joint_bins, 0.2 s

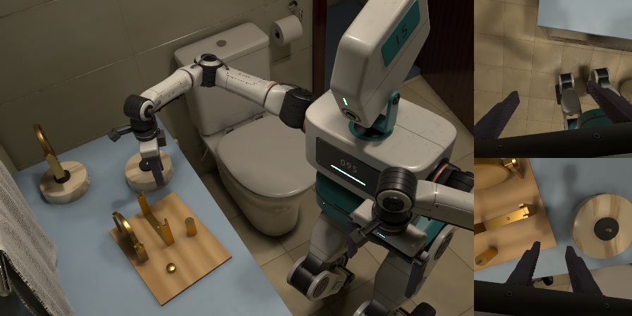R joints 118 82 -103 98 -85 105 -129, 391 -487 873, 0 -1 -100, -57 -82 1, 47. L joints 147 49 -108 117 -46 98 -115, 312 204 1004, 0 0 -100, 0 -100 0, 128. Torso joints 205. Base. Camera 838 450 1928, -43 -55 -72, -71 70 -11

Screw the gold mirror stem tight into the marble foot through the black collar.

139 111 115 140 140 122 156 94 128 128 128 128 128 128 128 255 127 128 128 128
